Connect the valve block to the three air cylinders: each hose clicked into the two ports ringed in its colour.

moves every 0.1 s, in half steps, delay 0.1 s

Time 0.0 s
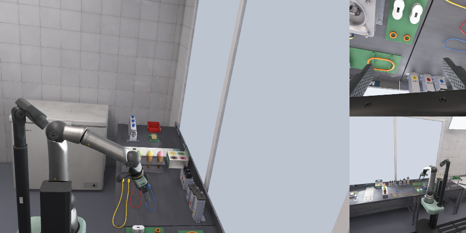C520 R487725566529594519450498587110e383648559

hold
B503500500
B512500500
B524500500
B536500500
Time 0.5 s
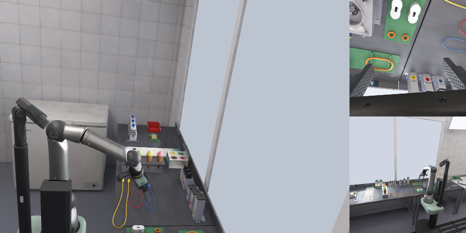C520 R487725570529594519450498587110e382648564

B545500500
B553500500
B559500500
B563500500
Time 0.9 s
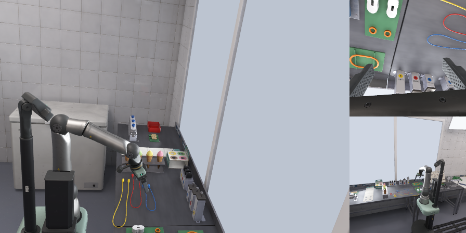C520 R483725589529594519450498587110e379648579

B564500500
B563500500
B559500500
B554500501
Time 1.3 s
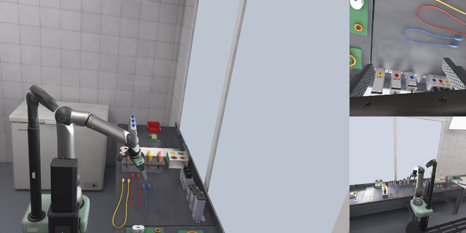C520 R478725621529594519450498587110e374648614

B546500501
B537500500
B527500500
B515500500
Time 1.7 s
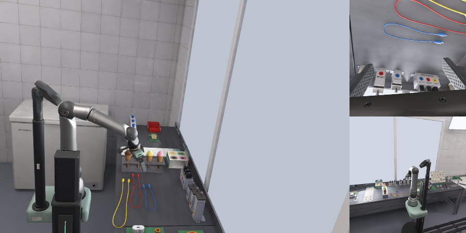C520 R476725637529594519450498586110e371648628

hold
hold
hold
hold
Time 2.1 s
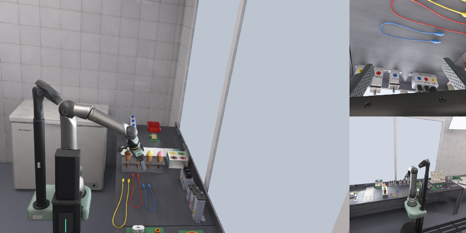C520 R475725638529594519450498586110e371648632

hold
R500502503500494500500
R501506507499484501495
R504510513496470504500
R505514520494458506493
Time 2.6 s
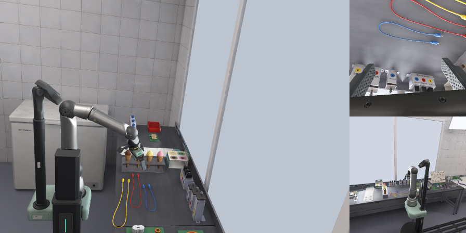C520 R475725639527594520445498583105e372648631

R506520527493444507500
R508524531493430507494
R509528533490424507500
R509528533489420505493
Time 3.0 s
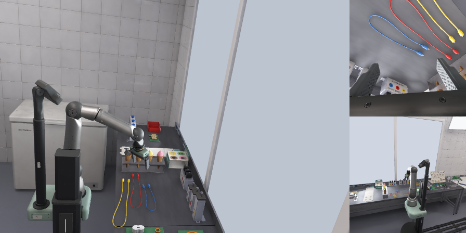C520 R477729645513596524416498554092e382647630

R511526531486418503500
R512526530486420500493
R511526531487420498500
R512528530489420497493
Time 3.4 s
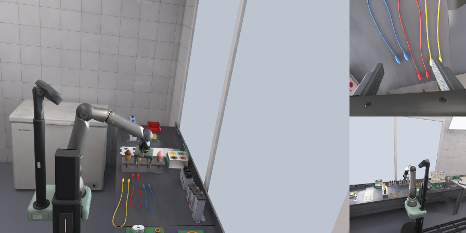C520 R480736653497599515401498487078e398649632

R515528530489420494500
R516526529490420493494e532508505
R516526529490420493500e528508503
R516528529490420490493e522508506
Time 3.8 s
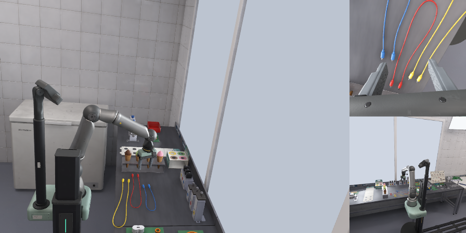C520 R482741659494600505422499438065e404651634

R518528533493420487500
R519530532496420487493
R518530530499420487500
R516530531499420487493
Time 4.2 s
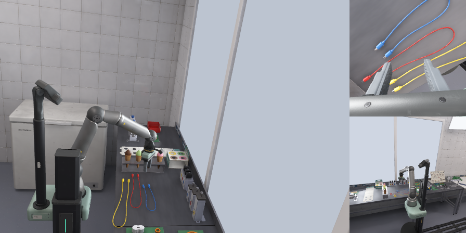C520 R487748665502600498472499404051e408653635

R516530531500420486500
R518532533503420486494
R516532531505420487500e523508486
R513534531507420490494
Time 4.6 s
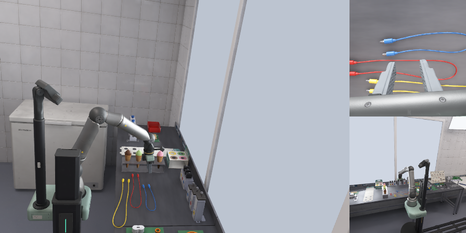C520 R491756673513599505540499408038e413654635

R512534530510420490500
R509536530510418490500
R508538528512418492500
R507538524511420495500e560532453
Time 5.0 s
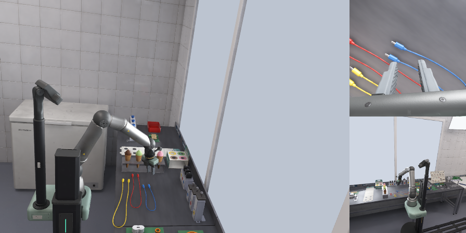C520 R493764680512597520586500449032e422658629

R504538518513422496500
R500538514513426499500
R498534510511436500500
R497528506508450500500
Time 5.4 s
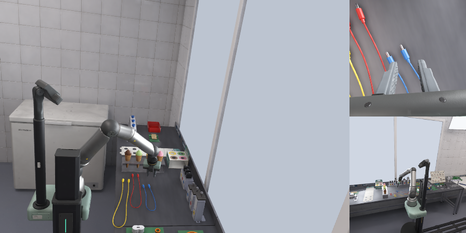C520 R494771684501595531600500498032e433665620

R497518503506466500500
R497510500504480502500
R499506499501490501500
R500502500
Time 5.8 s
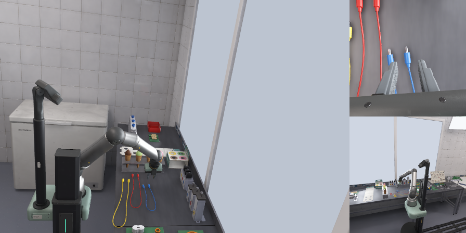C520 R493776684490593535596500526032e440672615

hold
hold
R499516501
R497534506
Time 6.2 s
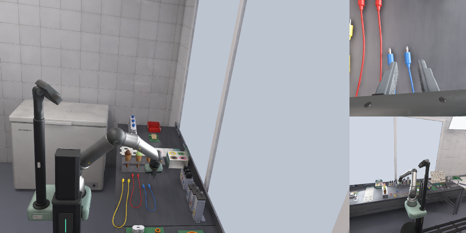C520 R493776684490593535596500527032e441673615

R496554510
R496566510
R497560508499498499500
R498542504
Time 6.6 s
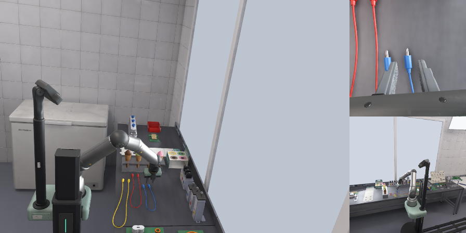C520 R492787686490593535596500527032e446677617

R499526501
R500514497
R500506500
hold
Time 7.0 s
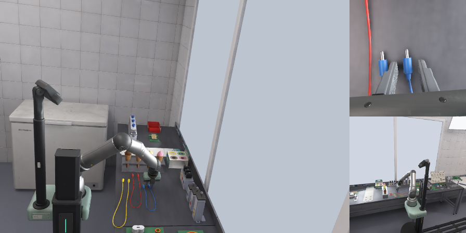C520 R492793686490593534596500528032e449680618

R500500500
R500498500500500500468
hold
R500500500
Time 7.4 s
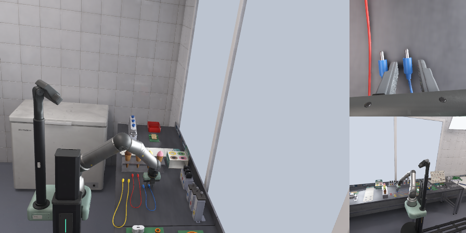C520 R492793687490593534596500528013e449680618

hold
hold
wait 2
R500488500500504500500
R501474499500508500500
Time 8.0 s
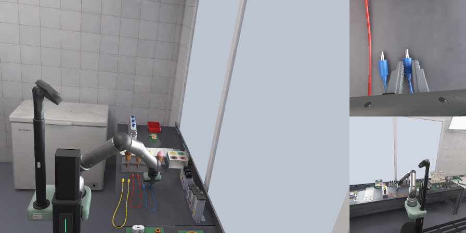C520 R492793687490593534596500527012e448679618

R504458499500522500500
R511448497500536500500
R526442489500546500500
R543446478500554500500
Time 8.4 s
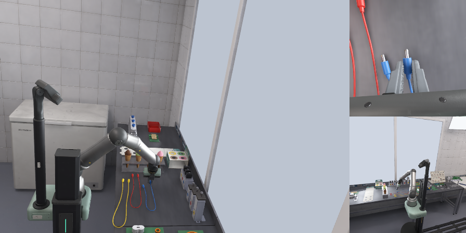C520 R495782685499593536600500502012e440671619

R559464469500556500500
R569484465501556499500
R576496461501556499500
R573502458500556500500
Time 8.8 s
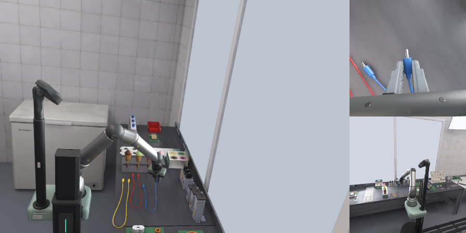C520 R510777678514593533592500460012e437668623

R574504459500556500500
R574502459499556499500
R573502458499556499500e516512529
R572504459500556500500
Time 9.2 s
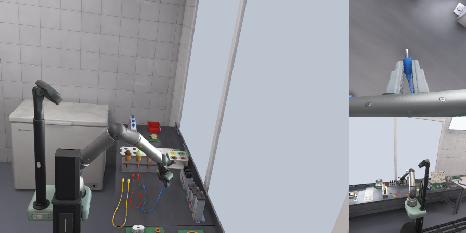C520 R526777668527593524566500425012e440671628

R573508461500556500500
R570512466499554499500
R564518475499550499500
R553522483500542500500
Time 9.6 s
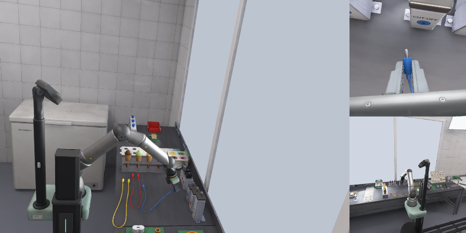C520 R541780660534593511531500405012e447677638

R537522492500528500500
R523518498499516499500
R510510502
R503504500500502500500
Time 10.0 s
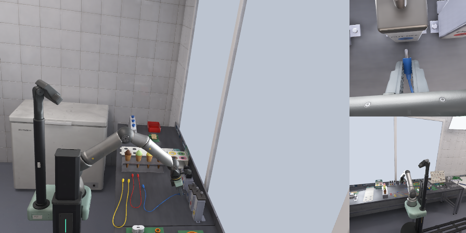C520 R547784659535593505517499401012e450681642

hold
hold
R511500503
R524502505501500499500
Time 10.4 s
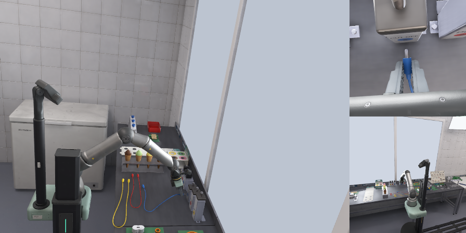C520 R548784660535593506516500401012e451682643

R524502505
R520500503
R518500505
R521500505
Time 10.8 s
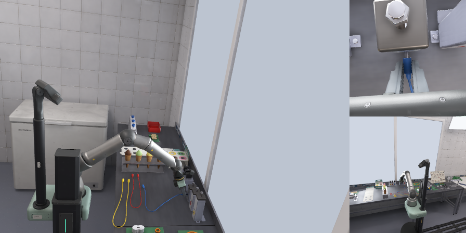C520 R552784660535593506516500401012e453686643

R527500505
R527500505
R531502506
R534502506
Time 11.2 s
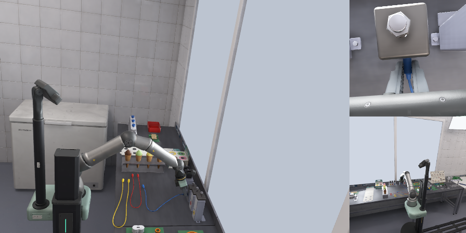C520 R553784660533594506516500401012e455688643

R535502508
R534502506
hold
hold
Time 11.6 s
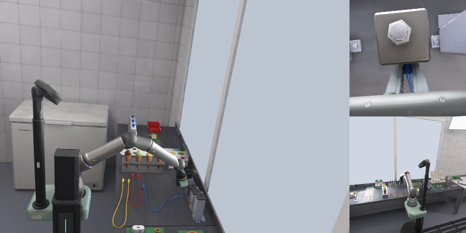C520 R554784661532594505516500401012e456689643

R517500503
R507500502
R500500500
R497500500
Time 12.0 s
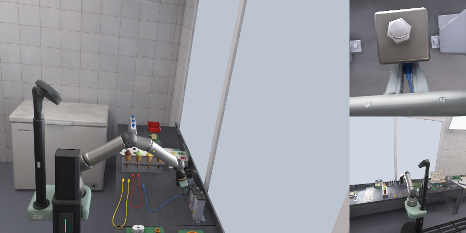C520 R554784661534594506516500401012e455688643

R496500498
hold
hold
R500500500
hold
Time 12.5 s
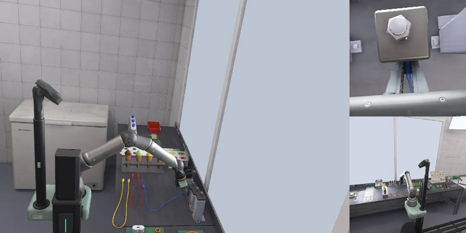C520 R554784661536593506516500401012e454687643

hold
hold
R500500500500500500520
hold
hold
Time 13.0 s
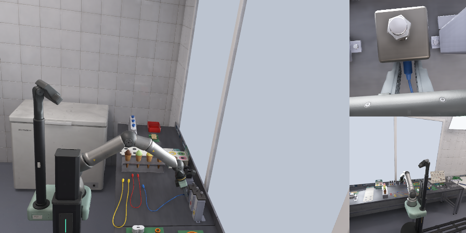C520 R554784661536593506516500401032e454687643

hold
R496494498
R489482497
R479468498500494500500
R466456502500478500500
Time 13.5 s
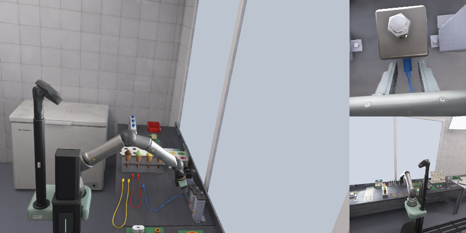C520 R553782660536593506516500401032e453685643

R455454507500462500500
R437468513500450500500
R426486521500444500500
R420498526500444500500
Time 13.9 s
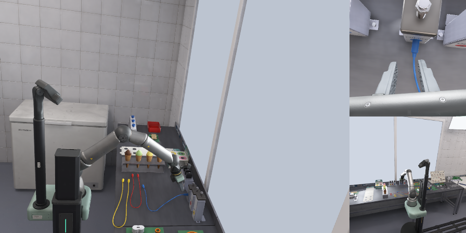C520 R543774662533593515541500409032e446676635

R419508528500444500500
R422510528500444500500
R420510526500444503500
R417512526500444503500
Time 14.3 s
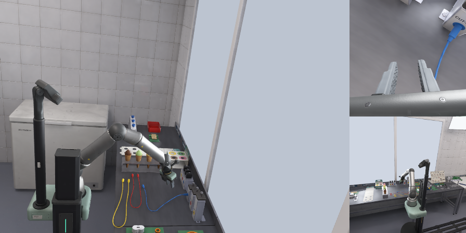C520 R523775669523593529579499439032e439670624

R417512526500444500500
R419510525500444500500
R419510525501444501500
R419512525501444501500e498504472
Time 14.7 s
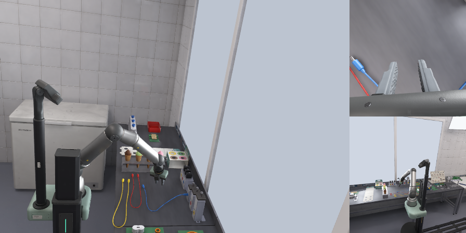C520 R505777675509593536597499478032e436668618

R420510524500444500500e499504476
R426510521499450501500
R439508517499458501500
R457506510501470501500
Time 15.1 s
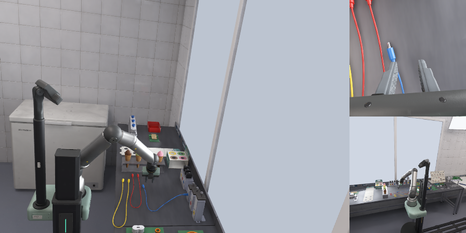C520 R488779680494593536599500517032e436669614

R476504507501484501500
R490502501500494500500
hold
R500500500
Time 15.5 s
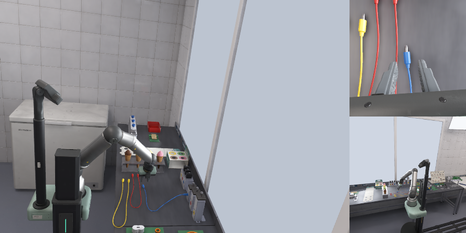C520 R483780681490593535596499528032e436669614

hold
hold
R500510503500500500488
R498524507
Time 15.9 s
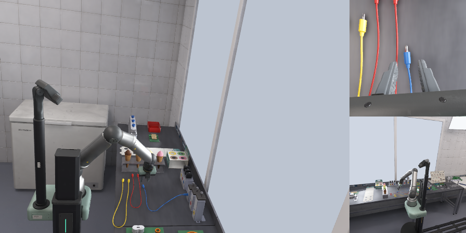C520 R483781681490593535596500528020e437669614

R497540511
R497548511
R498544507
R498534504
